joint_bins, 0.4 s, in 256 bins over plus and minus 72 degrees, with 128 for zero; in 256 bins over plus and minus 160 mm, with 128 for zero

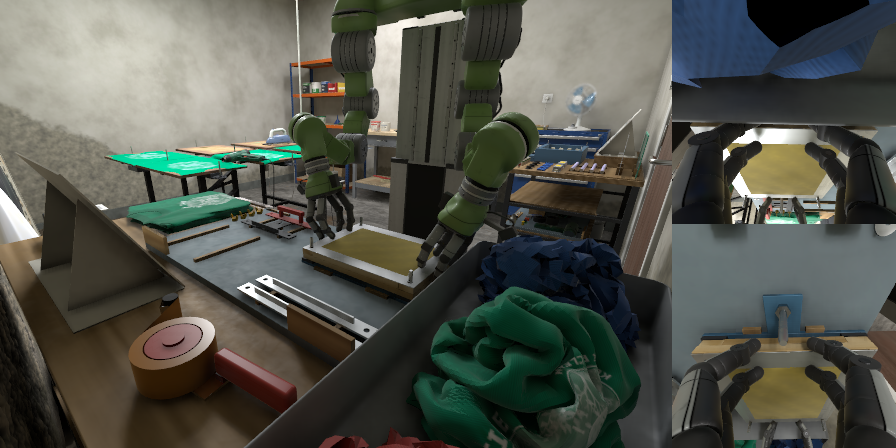R joints -18 -29 52 87 152 131 -24, 382 -15 66, 0 34 -94, -100 -1 0, 50, tips 18 -33 146, 18 33 146, -18 33 147, -18 -33 147. L joints 26 -33 64 75 137 151 -81, 380 256 65, 0 -34 -94, 100 1 0, 49, tips 18 33 147, 18 -32 147, -18 -34 147, -18 34 147. Torso joints 749. Base. Camera 960 490 356, -71 -62 -33, -65 76 -1

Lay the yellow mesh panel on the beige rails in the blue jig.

128 128 128 128 128 128 128 103 128 128 128 128 128 128 128 128 128 128 128 128 127 128 128 128 128 128 129 97 128 127 128 128 129 128 128 130 128 128 126 128 128 128 128 128
